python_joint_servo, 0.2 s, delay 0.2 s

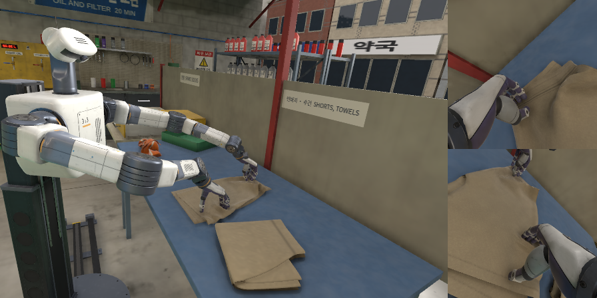R joints 82 15 -105 87 -128 48 -125, 578 65 19, -1 -1 -100, 82 57 -1, 84, tips 15 -2 124, 21 97 126, 4 98 125, -12 99 122, -28 98 105. L joints 76 36 -91 49 -123 49 -127, 757 389 19, 1 0 -100, -90 -43 -1, 17, tips 15 -32 123, 21 -63 125, 4 -65 125, -13 -60 122, -28 -62 109. Torso joints 661. Base. Camera 601 -886 580, 1 95 -30, 100 2 8
right.servo_j([1.431, 0.260, -1.825, 1.517, -2.230, 0.835, -2.179])
right.gripper.move(0.084)
right.move_thumb(0.015, -0.002, 0.124)
right.move_index(0.021, 0.097, 0.126)
right.move_middle(0.004, 0.098, 0.125)
right.move_ring(-0.012, 0.099, 0.122)
right.move_little(-0.028, 0.098, 0.105)
left.servo_j([1.329, 0.627, -1.588, 0.850, -2.139, 0.855, -2.212])
left.gripper.move(0.017)
left.move_thumb(0.015, -0.032, 0.123)
left.move_index(0.021, -0.063, 0.125)
left.move_middle(0.004, -0.065, 0.125)
left.move_ring(-0.013, -0.060, 0.122)
left.move_little(-0.028, -0.062, 0.109)
torso.move(0.661)
base.move(0.000, 0.000, 0.000)

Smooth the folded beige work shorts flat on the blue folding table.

right.servo_j([1.465, 0.275, -1.822, 1.555, -2.227, 0.871, -2.177])
right.gripper.move(0.046)
right.move_thumb(0.015, 0.019, 0.125)
right.move_index(0.021, 0.078, 0.126)
right.move_middle(0.004, 0.079, 0.125)
right.move_ring(-0.012, 0.079, 0.122)
right.move_little(-0.028, 0.083, 0.109)
left.servo_j([1.347, 0.654, -1.596, 0.917, -2.183, 0.852, -2.178])
left.gripper.move(0.000)
left.move_thumb(0.019, -0.065, 0.109)
left.move_index(0.020, -0.044, 0.118)
left.move_middle(0.005, -0.053, 0.121)
left.move_ring(-0.013, -0.057, 0.122)
left.move_little(-0.028, -0.059, 0.109)
